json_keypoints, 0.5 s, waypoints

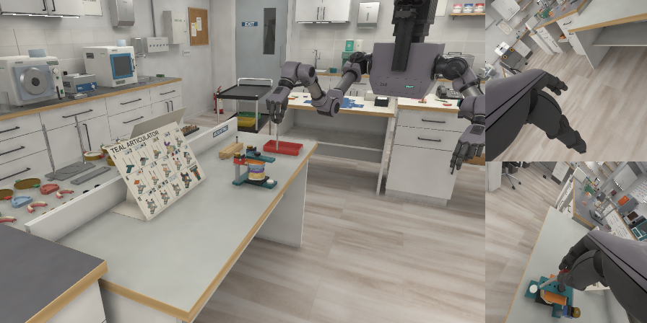R 688 -289 306, 2 0 -100, 100 -1 2, 6, tips 15 36 125, 21 56 126, 5 58 126, -12 43 56, -28 40 51. L 470 360 214, 0 0 -100, -98 17 0, 96, tips 15 10 124, 26 -103 125, 5 -104 125, -11 -40 66, -27 -37 59. Base. Camera 1819 441 650, -72 -59 -37, -63 77 0
{"right": {"points": [685.6, -288.6, 425.7, 675.3, -288.9, 305.4, 701.1, -289.2, 306.0], "thumb": [15.1, 36.0, 125.0], "index": [21.2, 56.1, 125.8], "middle": [5.0, 57.6, 125.7], "ring": [-11.8, 42.8, 55.6], "little": [-27.7, 40.1, 50.5]}, "left": {"points": [469.3, 360.5, 334.1, 412.6, 370.5, 213.9, 526.8, 350.3, 214.3], "thumb": [14.8, 10.0, 123.7], "index": [25.7, -103.3, 124.8], "middle": [5.0, -104.0, 125.4], "ring": [-11.3, -40.0, 65.7], "little": [-27.0, -37.4, 59.4]}, "base": [0.0, 0.0, 0.000]}

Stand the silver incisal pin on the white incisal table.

{"right": {"points": [687.6, -283.1, 411.7, 680.2, -283.5, 291.5, 700.2, -283.6, 291.9], "thumb": [16.3, 51.0, 120.0], "index": [20.3, 49.4, 123.5], "middle": [5.0, 48.6, 121.7], "ring": [-11.6, 42.5, 55.8], "little": [-27.4, 39.5, 51.0]}, "left": {"points": [469.1, 360.3, 333.9, 412.4, 370.2, 213.6, 526.6, 349.9, 214.1], "thumb": [14.9, 10.2, 123.8], "index": [25.8, -103.3, 124.8], "middle": [5.0, -104.5, 125.4], "ring": [-11.4, -40.0, 65.8], "little": [-27.4, -37.8, 59.0]}, "base": [0.3, 0.0, 0.000]}
